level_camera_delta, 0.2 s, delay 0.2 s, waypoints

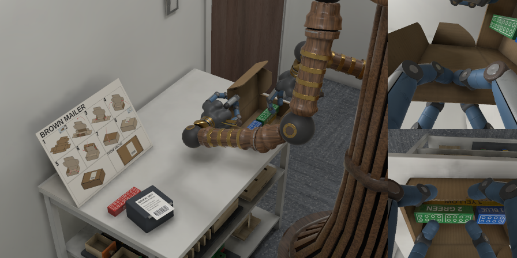R 342 1337 1893, -18 98 11, -96 -15 -22, 68, tips 0 -44 179, 44 0 179, 0 44 179, -44 0 179. L 139 1286 1885, 54 3 84, 68 56 -46, 8, tips 0 14 173, 14 4 172, -1 -13 173, -14 -2 173. Base. Camera 1445, -1 60 80, 100 1 0

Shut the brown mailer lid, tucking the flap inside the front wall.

R447509532503500504499t500500500i500500500m500500500r500499500 L499504500498500500492t500487491i481489487m502518488r522518483 B500500500
